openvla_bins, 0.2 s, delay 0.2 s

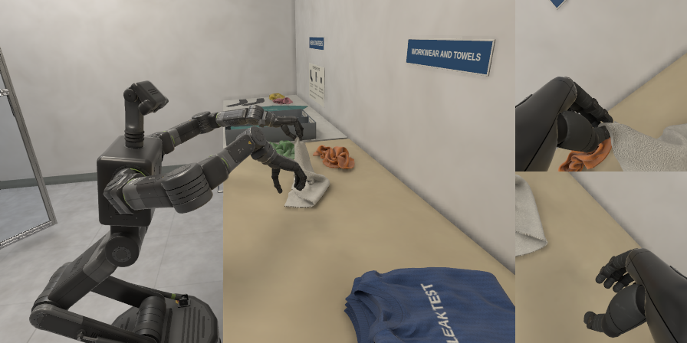R 103 52 1147, 15 91 40, 95 -25 21, 44, tips 15 18 125, 21 76 125, 4 77 125, -12 77 121, -28 79 109. L 185 -149 1527, 57 76 31, -82 53 23, 0, tips 14 -39 124, 22 -52 126, 4 -48 125, -12 -47 122, -27 -49 109. Base. Camera 1458, -6 -93 -37

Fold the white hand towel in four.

128 128 128 128 128 128 116 128 128 128 128 128 128 128 128 128 128 128 128 128 128 128 117 136 131 129 128 136 0 128 128 128 128 128 128 128 128 128 128 128 128 128 128 128 128 128 128
